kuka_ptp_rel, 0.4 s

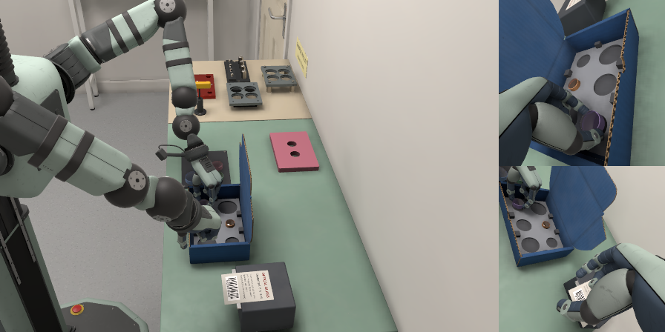R joints 148 19 6 107 -13 -28 -43, 487 -157 187, -20 5 -98, 67 73 -10, 22, tips 13 15 104, 13 63 105, 6 37 63, -9 34 55. L joints 122 33 25 124 4 18 -47, 440 111 39, -9 -16 -98, -86 51 -1, 13, tips 13 -21 104, 13 -56 105, 6 -37 53, -9 -36 47. Torso joints 799. Base. Camera 666 -789 878, -10 78 -61, 99 15 3

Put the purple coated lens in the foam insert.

R: PTP_REL {A1 0.05, A2 0.01, A3 -0.02, A4 0.06, A5 0.00, A6 0.03, A7 -0.01}
R: GRIP(22.2)
L: PTP_REL {A1 -1.55, A2 -0.28, A3 -0.07, A4 -0.71, A5 -0.85, A6 0.64, A7 -0.76}
L: GRIP(0.0)
